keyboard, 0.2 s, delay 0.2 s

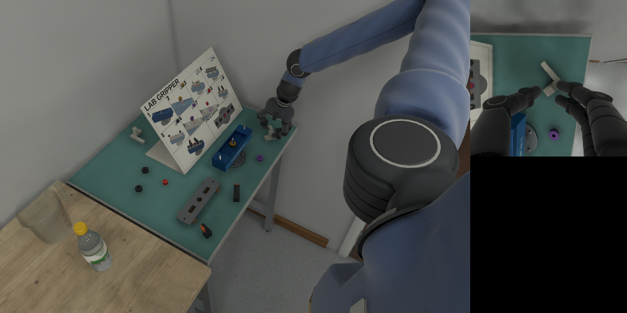R 147 1015 1006, -15 97 21, 86 23 -46, 26, tips 0 -25 177, 15 23 178, -15 23 178. Base. Camera 1071, 0 76 65, 100 0 0

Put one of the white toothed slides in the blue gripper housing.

-
